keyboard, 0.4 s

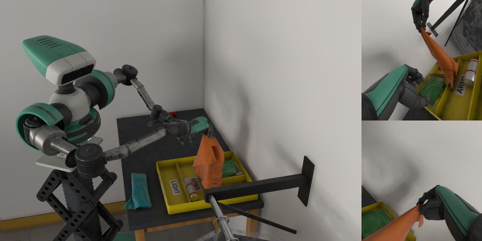R 96 754 1300, 49 81 33, 68 -59 44, 0, tips 16 50 122, 23 58 126, 4 43 123, -13 47 122, -28 49 109. L 11 904 1486, 45 86 -24, -75 51 43, 41, tips 15 -19 124, 21 -75 125, 4 -74 125, -13 -75 122, -27 -77 109. Base. Camera 1069, -1 47 88, 100 3 0

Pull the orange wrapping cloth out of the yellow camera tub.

R> a14 r52 w6 e2 thumb -2 -10 5 index 0 5 3 middle -1 3 2 L> x1
